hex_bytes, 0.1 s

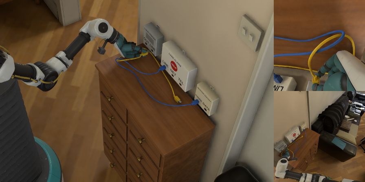R 60 1453 1330, 99 7 -12, -6 99 11, 2, tips 14 35 124, 17 58 126, 6 45 62, -10 43 56, -22 42 51. Base. Camera 1511, 2 79 61, 100 -2 0

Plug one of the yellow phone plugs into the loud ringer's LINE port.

7EA7FF82F800800800FFF800800800800800800800800800800800800800800800800800800
